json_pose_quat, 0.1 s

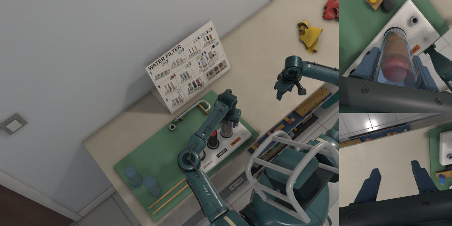R 361 -360 1063, 0 0 -100, 0 100 0, 54. L 451 -110 973, 0 0 -100, -86 -50 0, 57. Base. Camera -39 374 2393, 44 -20 -88, -62 -78 -13
{"right": {"position": [0.361, -0.360, 1.063], "rotation": [0.002, -0.001, 1.000, -0.001], "gripper": 0.054}, "left": {"position": [0.451, -0.110, 0.973], "rotation": [0.001, 0.867, -0.498, 0.001], "gripper": 0.057}, "base": [0.000, 0.000, 0.000]}

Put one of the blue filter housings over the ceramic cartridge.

{"right": {"position": [0.361, -0.360, 1.062]}, "left": {"position": [0.451, -0.110, 0.971], "rotation": [0.001, 0.867, -0.499, 0.001], "gripper": 0.070}}
